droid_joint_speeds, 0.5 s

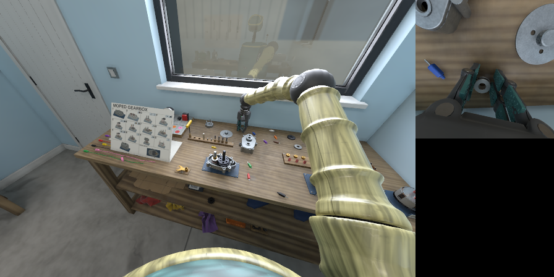R joints 113 20 19 58 -31 -58 47, 973 -377 23, 3 -2 -100, 67 75 1, 32. Torso joints 617. Base. Camera 136 -12 618, 78 -10 -62, -13 -99 0

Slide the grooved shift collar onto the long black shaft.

[0.17, -0.01, -0.03, 0.10, 0.02, -0.06, 0.03, 0.80, 0.000, 0.000, 0.000, 0.000]
